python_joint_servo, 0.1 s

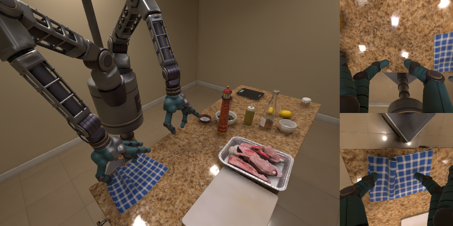R joints 113 34 38 130 -58 16 -73, 163 -584 972, 14 15 -98, 69 70 21, 124, tips 0 -78 232, 37 164 206, 0 75 235, -37 164 207. L joints -53 64 -7 100 -16 27 109, 470 -334 1049, 7 -6 -100, -70 -71 -1, 50, tips 0 41 232, 37 -164 207, 0 -37 234, -37 -164 207. Torso joints 323. Camera 466 -1155 1679, -4 84 -53, 100 1 -6
right.servo_j([1.972, 0.595, 0.671, 2.273, -1.017, 0.284, -1.278])
right.gripper.move(0.124)
right.move_thumb(0.000, -0.078, 0.232)
right.move_index(0.037, 0.164, 0.206)
right.move_middle(0.000, 0.075, 0.235)
right.move_ring(-0.037, 0.164, 0.207)
left.servo_j([-0.931, 1.114, -0.128, 1.747, -0.276, 0.477, 1.899])
left.gripper.move(0.050)
left.move_thumb(0.000, 0.041, 0.232)
left.move_index(0.037, -0.164, 0.207)
left.move_middle(0.000, -0.037, 0.234)
left.move_ring(-0.037, -0.164, 0.207)
torso.move(0.323)

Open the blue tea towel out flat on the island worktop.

right.servo_j([1.951, 0.629, 0.669, 2.223, -1.013, 0.304, -1.282])
right.gripper.move(0.125)
right.move_index(0.037, 0.165, 0.206)
right.move_ring(-0.037, 0.164, 0.206)
left.move_middle(0.000, -0.037, 0.235)
left.move_ring(-0.037, -0.164, 0.206)
